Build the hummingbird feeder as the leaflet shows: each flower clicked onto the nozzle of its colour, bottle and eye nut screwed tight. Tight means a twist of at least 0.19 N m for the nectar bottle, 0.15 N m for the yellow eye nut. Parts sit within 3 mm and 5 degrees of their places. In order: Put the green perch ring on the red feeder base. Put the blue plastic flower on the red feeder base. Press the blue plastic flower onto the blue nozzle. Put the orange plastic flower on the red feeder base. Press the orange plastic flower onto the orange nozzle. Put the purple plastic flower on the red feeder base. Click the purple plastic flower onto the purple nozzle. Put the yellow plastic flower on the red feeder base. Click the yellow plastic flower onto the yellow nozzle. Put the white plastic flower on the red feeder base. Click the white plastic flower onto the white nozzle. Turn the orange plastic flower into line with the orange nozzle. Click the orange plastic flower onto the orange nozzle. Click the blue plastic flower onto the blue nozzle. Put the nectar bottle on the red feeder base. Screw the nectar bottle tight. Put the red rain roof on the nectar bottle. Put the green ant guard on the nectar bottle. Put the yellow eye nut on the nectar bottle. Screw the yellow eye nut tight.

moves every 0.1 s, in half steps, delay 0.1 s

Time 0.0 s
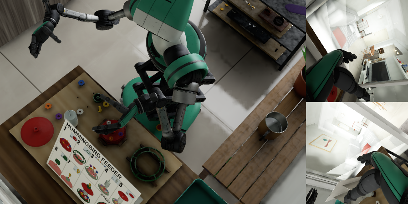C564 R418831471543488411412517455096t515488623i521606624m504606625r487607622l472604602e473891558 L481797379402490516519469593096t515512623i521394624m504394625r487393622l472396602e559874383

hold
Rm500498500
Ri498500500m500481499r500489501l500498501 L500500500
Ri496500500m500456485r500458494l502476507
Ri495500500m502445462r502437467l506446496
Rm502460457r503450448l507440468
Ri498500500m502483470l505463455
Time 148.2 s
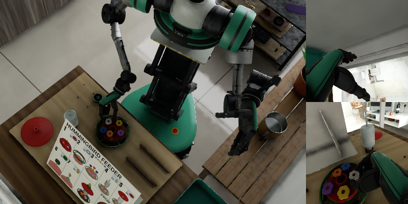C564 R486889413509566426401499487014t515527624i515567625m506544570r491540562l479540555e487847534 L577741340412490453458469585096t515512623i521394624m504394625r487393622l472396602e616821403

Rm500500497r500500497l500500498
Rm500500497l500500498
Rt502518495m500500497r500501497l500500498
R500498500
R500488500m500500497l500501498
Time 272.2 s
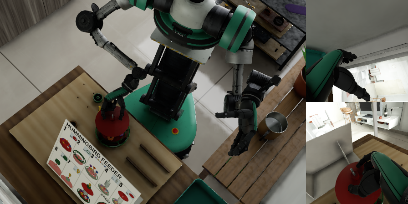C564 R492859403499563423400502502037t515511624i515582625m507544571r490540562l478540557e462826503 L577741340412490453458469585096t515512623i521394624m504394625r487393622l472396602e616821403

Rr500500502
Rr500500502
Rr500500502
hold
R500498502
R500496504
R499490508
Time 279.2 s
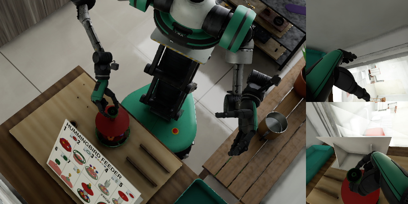C564 R491843403555568451434500425025t515519624i516573625m507545563r490543556l478542551e453814526 L577741340412490453458469585096t515512623i521394624m504394625r487393622l472396602e616821403

R500522498504500500500
R500522498
R500516500
R500508502
hold
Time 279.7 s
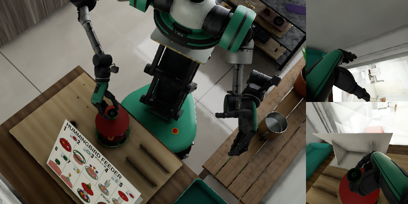C564 R491848403555569452434501425025t515519624i516573625m507545563r490543556l478542551e454815526 L577741340412490453458469585096t515512623i521394624m504394625r487393622l472396602e616821403

R500500500
hold
R500502500t503522495r500501500
R500516500
R500528500
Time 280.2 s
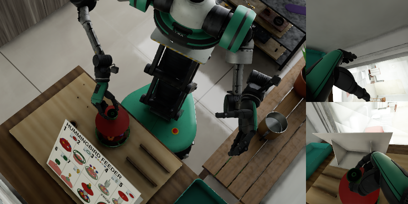C564 R491848403555569452434501425025t516519624i516573625m507545563r490543556l478542551e454816526 L577741340412490453458469585096t515512623i521394624m504394625r487393622l472396602e616821403

R500530500
R500522500
hold
hold
R500500502
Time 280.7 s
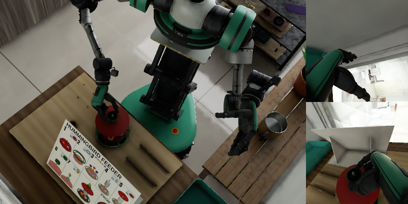C564 R491854403555568452434501425025t516519624i516573625m507545563r490543556l478542551e455818526 L577741340412490453458469585096t515512623i521394624m504394625r487393622l472396602e616821403

hold
Rt501517497i501484496
Rt500506499i500494499
R500498500t500499500i500501500
Rt500499500i501501500
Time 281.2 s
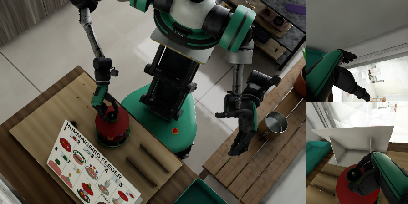C564 R491854403555569452434501425027t516518624i515574625m507545563r490543556l478542551e455818526 L577741340412490453458469585096t515512623i521394624m504394625r487393622l472396602e616821403

Rt500498500i501501500
Rt500498500i500502500
Rt500495500i500506500m500500502r500499501l500499501
Rt499495500i499507500m500499506r500499502l501497503
Rm500498507r500498506l501497504
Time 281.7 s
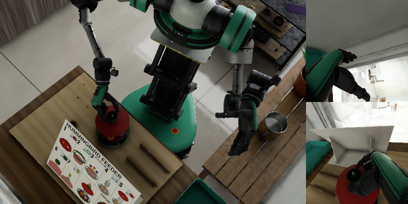C564 R491854403555569452434501425035t516513624i516581626m507544565r490542557l478541552e455818526 L577741340412490453458469585096t515512623i521394624m504394625r487393622l472396602e616821403

Rm500499507r500499504l501499505
Rm500500505r500497504l501500503
Rm500501504r500499505
R500498500l500500502
R498496502
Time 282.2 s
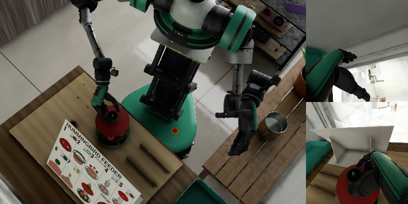C564 R491854403555569452433501425037t515511624i515583625m507544574r490540565l479539557e455818526 L577741340412490453458469585096t515512623i521394624m504394625r487393622l472396602e616821403

R496490504l500500502
R489474511
R478458522502498502500l501500501
R464448539509490511500
R452446556518480520500
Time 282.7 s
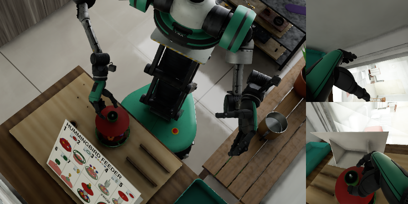C564 R486846408554572455435500424038t515511624i515583625m507544574r490540566l479539559e452810531 L577741340412490453458469585096t515512623i521394624m504394625r487393622l472396602e616821403

R447458569523472528500
R448476577523464534500
R456512576521460536500
R467546571519456536500
R478576560515454536500
